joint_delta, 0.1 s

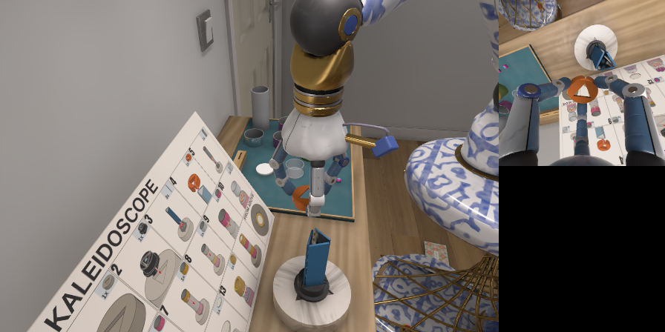R joints -48 33 22 74 -12 75 6, 309 466 1027, 1 0 -100, 43 90 1, 43, tips 0 -28 146, 26 15 146, -26 15 146. Torso joints 499. Base. Camera 158 806 1364, 49 -63 -61, -81 -58 -5

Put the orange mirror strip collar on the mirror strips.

R470536526438475532418486t500510497i487494495m512492495 B500500500
